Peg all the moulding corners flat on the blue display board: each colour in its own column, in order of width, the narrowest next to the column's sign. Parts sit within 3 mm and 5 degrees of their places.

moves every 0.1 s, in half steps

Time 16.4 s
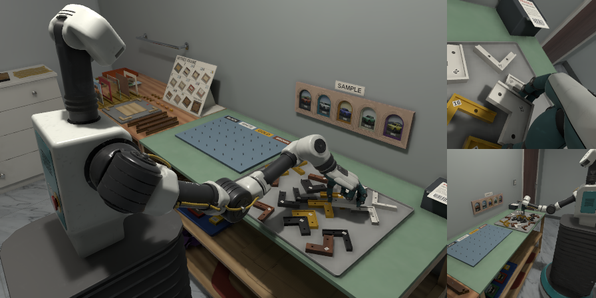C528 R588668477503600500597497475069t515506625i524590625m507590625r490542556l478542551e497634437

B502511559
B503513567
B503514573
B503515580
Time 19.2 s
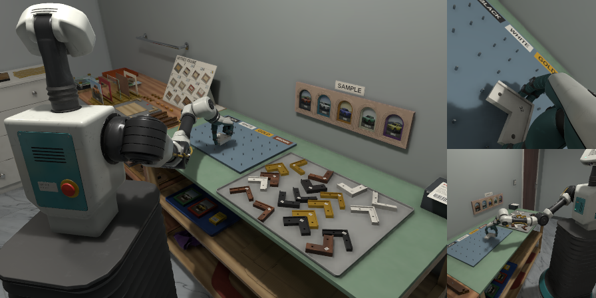C528 R491668598502600502565497576069t515506625i524590625m507590625r490542556l478542551e452633502

R464496528502460501500
R461496528502460501500t504536494m499481497r500501499
R459496527500460500500
R458494526500460500500
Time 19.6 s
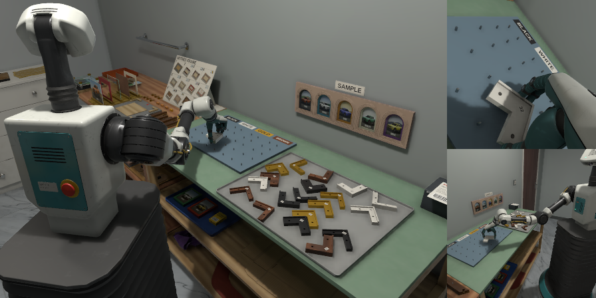C528 R483668604501600502540497592069t517506625i524590625m506589625r490543556l478542551e452630504

R456494524500458500500
R457498520500460500500
R464502518503466500500
R471510511502476501500t501536494m500482497
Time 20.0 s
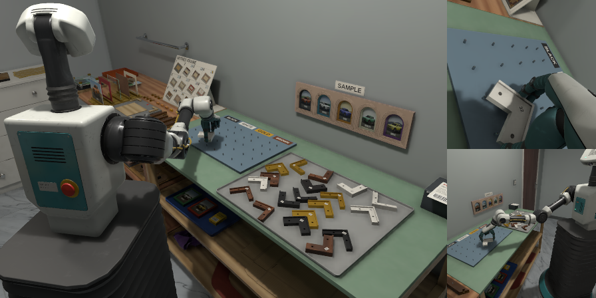C528 R476669609501600503515497599069t517506625i524590625m506589625r490543556l478542551e452626506

R484510505500486500500
R493506502
hold
hold
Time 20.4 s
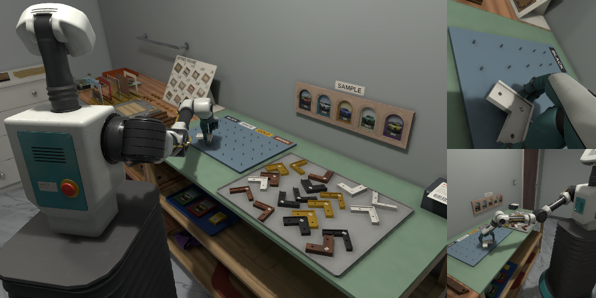C528 R474671609501600503511497599069t517506625i524590625m506589625r490543556l478542551e452624507

Rt500536493
hold
hold
R494500498499498502500
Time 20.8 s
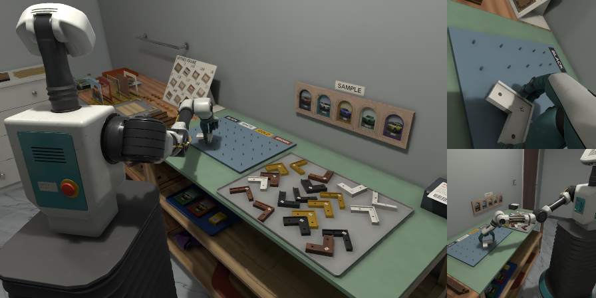C528 R474671609500600503511497599069t515506624i524590625m506589625r490543556l478542551e452624507

R492504501499496502500
R493506502
R497506500
R497508498
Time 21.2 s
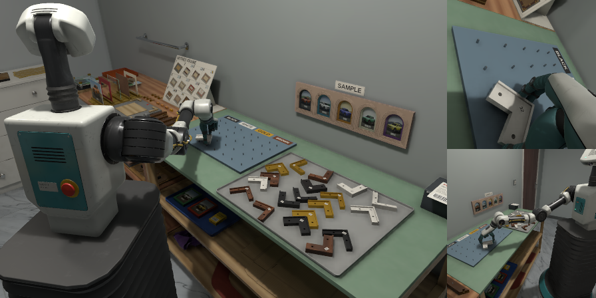C528 R474673610500600502510498600069t515506624i524590625m506590625r490543556l478542551e452623508

R498508496
R497512498
R497512498
R497508498
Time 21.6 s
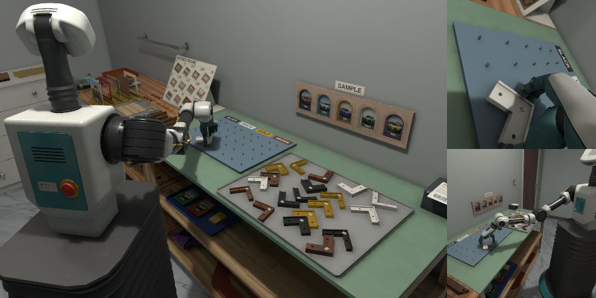C528 R473676610500600502510498600069t515506624i524589625m506590625r490543556l478542551e452623508

hold
hold
hold
R498502496
R498508496
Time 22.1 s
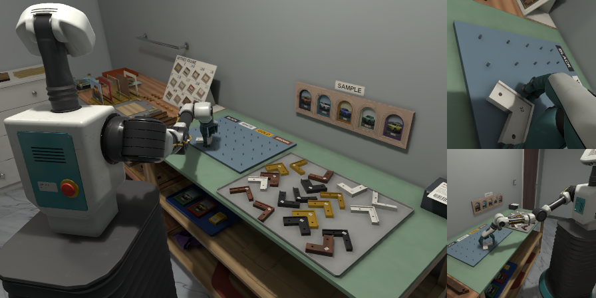C528 R473676610500600502510498600069t515506624i524589625m506590625r490543556l478542551e452623508

R500510497
R500510497
R498510496
R498510496
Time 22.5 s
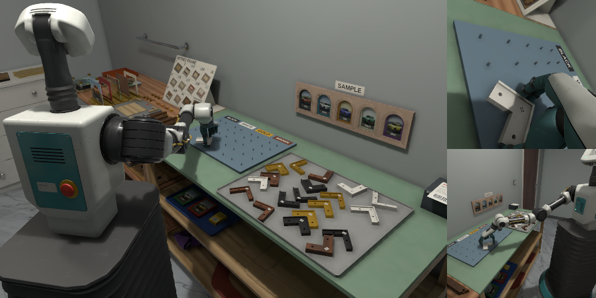C528 R473677610500600503510497599069t515505624i524589625m506589625r490543556l478542551e452622508

R498510496499500502500
hold
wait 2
R498504496t501519499i499491500m500491499
R498500496t500501500i500500501m500499500
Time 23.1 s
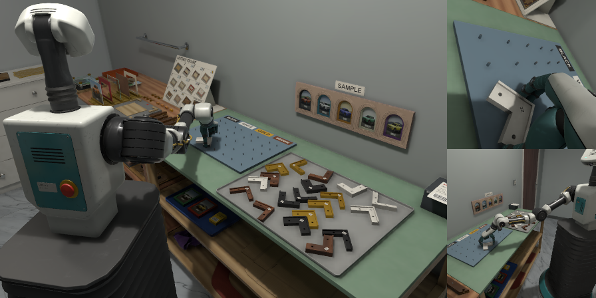C528 R473677610499600503510497599070t515505624i524589625m506590625r490543556l478542551e453622508

Rt500498500i500502500m500502500
R498500496t500496500i500504500m500504500
R498496496t500489499i500509499m500509500r500499502l500499501
R498492496t500490500i500507500r500498506l501498505
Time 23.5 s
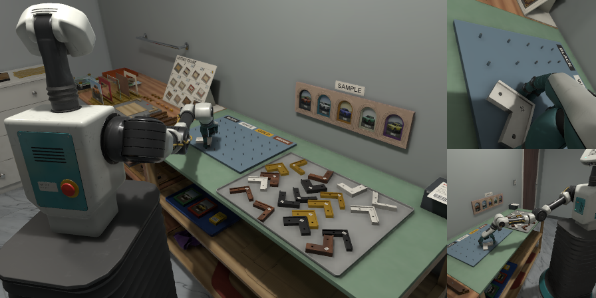C528 R473677610499600502510498600085t515497624i524597625m506597625r490542557l478541551e453622508

R498480496i500501500m500501500r500499504l500499504
R497466498t500502500l501498504
R497456498t500504500r500498503l500499504
R497454498t500504500r500498504l501499504
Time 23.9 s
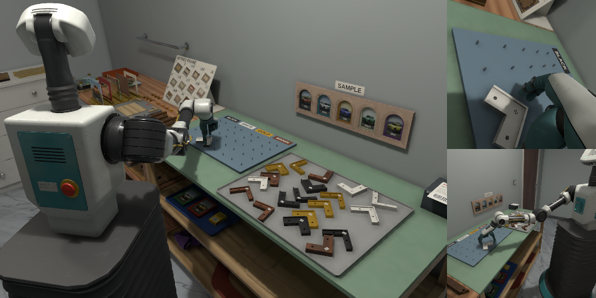C528 R473671610499600502510498599085t515496624i524596625m506596625r490540562l478539557e452623508

R497468498
R498484499r500500502
Rl500500501
Rr500501501
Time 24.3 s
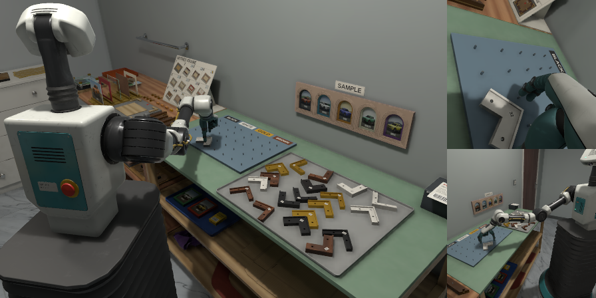C528 R473668610499600502510498600083t515498624i524596625m506596625r490539565l479539559e452623508

R497496498r500501501
R507496488
R526496472
R551496451
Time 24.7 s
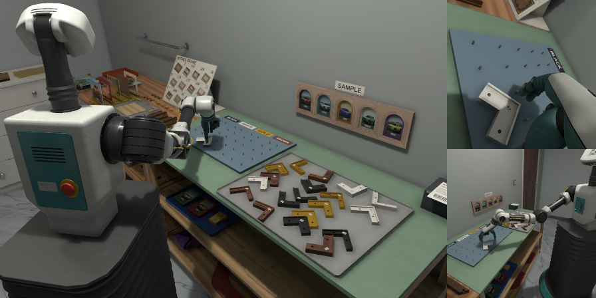C528 R477668607499600502510498599083t515498624i524596625m506596625r490540566l479539560e453626506

R569496430500502500500
R576496417500504500500
R579498410
R575496409498502499500
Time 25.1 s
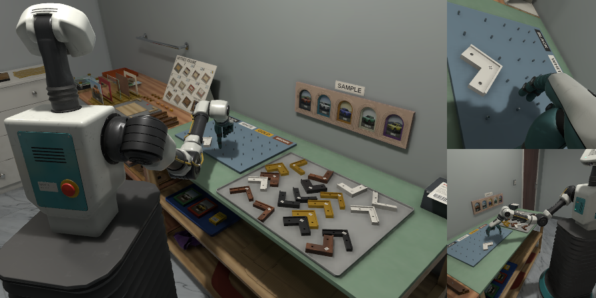C528 R493668590499600503512497599083t515498624i524596625m506596625r490540566l479539560e461640495

R572498409498502499500
R572496406
R571498404500502500500
R569496404500504500500
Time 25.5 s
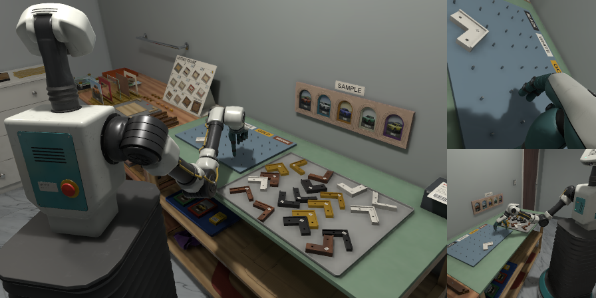C528 R508668571500600503513497599083t515498624i524596625m506596625r490540566l479539560e473649480

R566498404
R567498403500504500500
R567498403
R567496403500504500500
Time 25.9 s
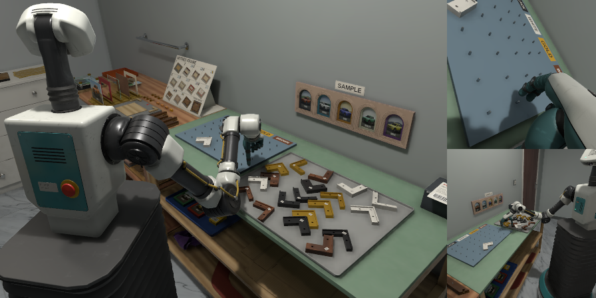C528 R522668552500600504516496599083t515498624i524596625m506596625r490540566l479539560e490652460

R565496402
R564496403500504500500
R560496412500504500500
R558498421500504500500
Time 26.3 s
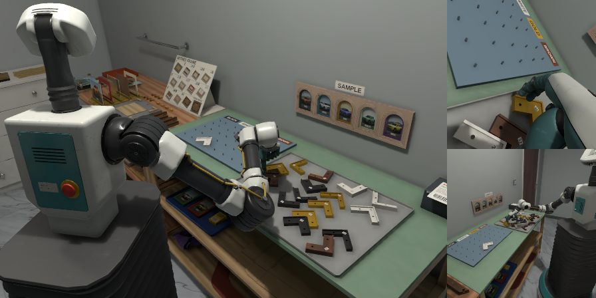C528 R535668533501600504518496598083t515498624i524596625m506596625r490540566l479539560e511639433

R547504438500504500500
R534508456
R518510476
R506506492
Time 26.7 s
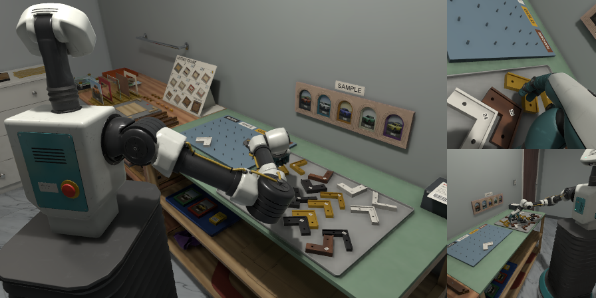C528 R541671525500600504520496598083t515498624i524596625m506596625r490540566l479539560e522622420

R498502499
R497498500498500499500
hold
hold
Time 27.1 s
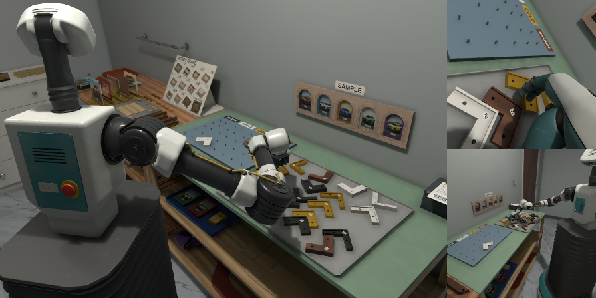C528 R541671525501600503520497598083t515498624i524596625m506596625r490540566l479539560e521623420

R492504504500502500500
R484510511500504500500
R485514509
R492512504500502500500
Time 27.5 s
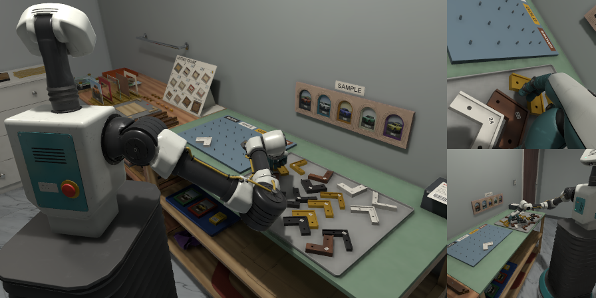C528 R539674527501600503522497598083t515498624i524596625m506596625r490540566l479539560e517630422

R498514499
R498516499
R498514499
R497512500t500508500i500495500m500495500
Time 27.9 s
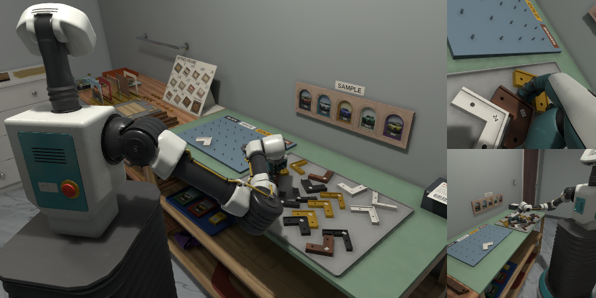C528 R539677526500600503522497598083t515498624i524596625m506596625r490540566l479539560e515633423

R498508499
R498504499t500507500i500495500m500495500
Ri500495500m500495500
Rt500509500i500497500m500496500
Rt501523499i499491500m500491499r500500498l500501498
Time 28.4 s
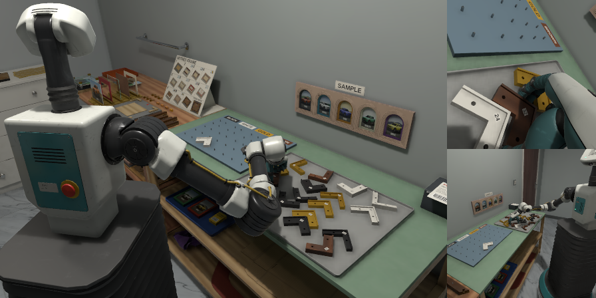C528 R539678527500600503522497598071t515504624i524591625m506591625r490540566l479539560e514634423

Rt502536495i499485500m500485498r500500497l501500497
Rt502537494i499482500m499483498r500500497l501501497
Rt502538493i499480499m499481497r500500497l501501497
Rr500500497
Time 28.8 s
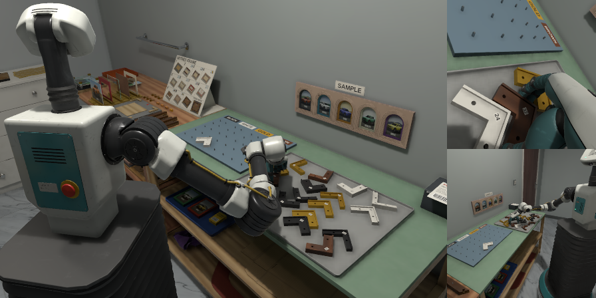C528 R539678526500600503522497598069t515507624i524590625m506591625r490540561l479540556e514634423

Rr500500497l500500498
Rr500500497l500500498
R497494500
R497486500t502537493r500501498l500501498
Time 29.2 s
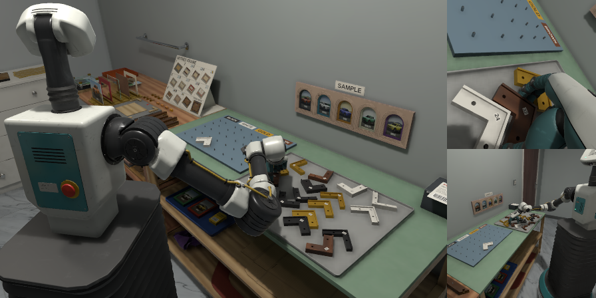C528 R539678526500600503522497598069t515507624i524590625m506591625r491540558l479540553e514634423

R497472500
R497458498
R490456507500498500500r499501499l500501499
R475462526500496500500
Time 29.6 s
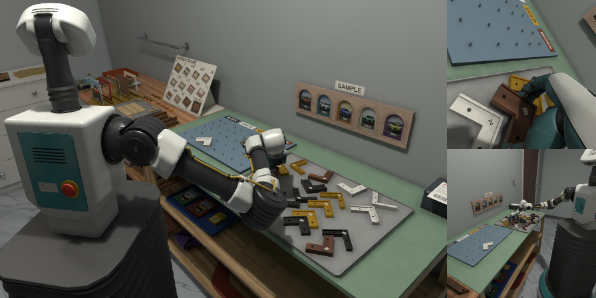C528 R538671527500600503521497598069t515507624i524590625m506591625r490541557l478542552e518629423

R457472550500494500500
R441480571500492500500r500501499l500500499
R431488583500492500500
R427494588500492500500
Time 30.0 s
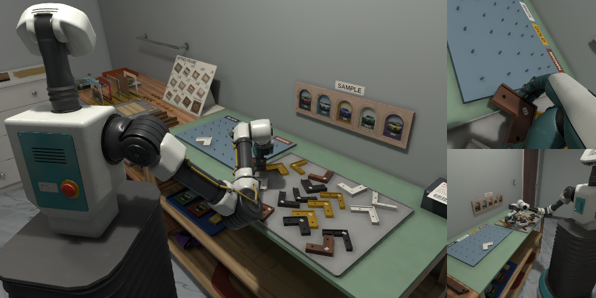C528 R526668542500600503516497599069t515507624i524590625m506591625r490542556l478542551e505646441

R427496588501492498500
R427496588501492498500
R433498577
R445504561500496500500
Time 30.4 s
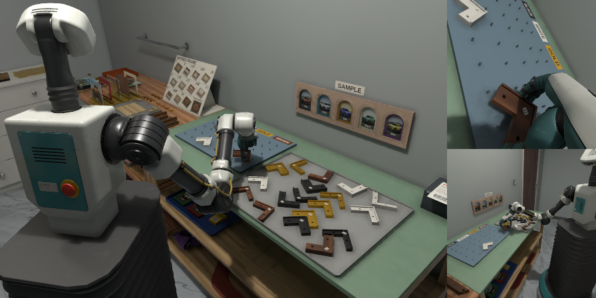C528 R513669559500600503512497599069t515507624i524590625m506591625r490542556l478542551e485653465

R465510539
R484510518
R496506502
hold
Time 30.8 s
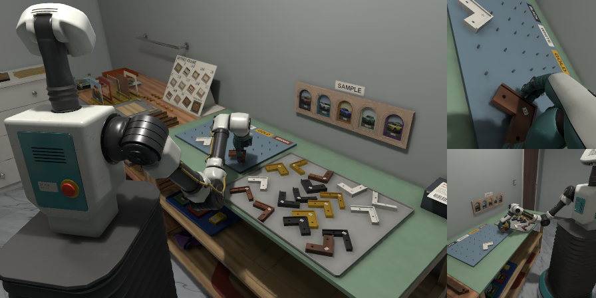C528 R510671563500600503511497599069t515507624i524590625m506591625r490542556l478542551e479653470

hold
hold
R497502498
R498508496498500499500
R498512496
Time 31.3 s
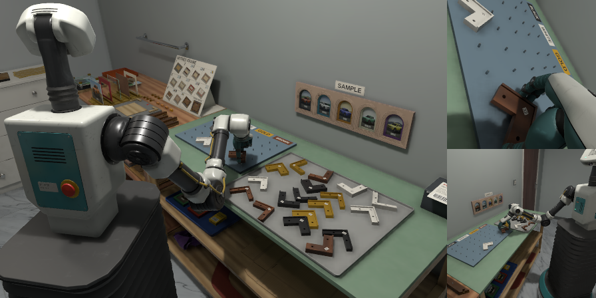C528 R510672563500600502511498599069t515507624i524590625m506591625r490542556l478542551e479653470

R497510498
R497512498
R498514499
R498510499
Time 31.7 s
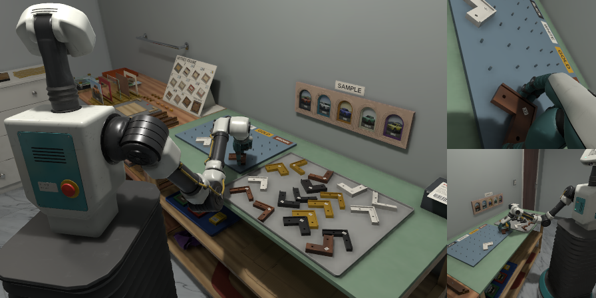C528 R510675563500600502511498599069t515507624i524590625m506590625r490542556l478542551e478654469

hold
R498498499
hold
hold
R498500499
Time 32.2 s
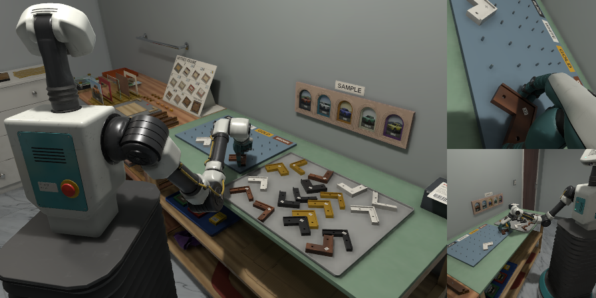C528 R510676563500600502511498599069t515507624i524590625m506590625r490542556l478542551e478654469

R498506499
R498508499
R498510499
hold
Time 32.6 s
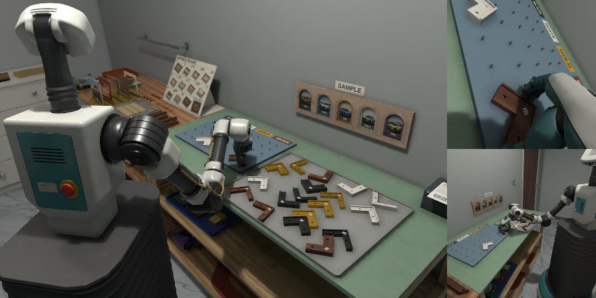C528 R510677563500600503511497599069t515506624i524590625m506590625r490542556l478542551e478654469

hold
R497504498t502529497i499486500m500486499
R497498498t501510500i500495500m500495500
Rt500499500i500501500m500501500
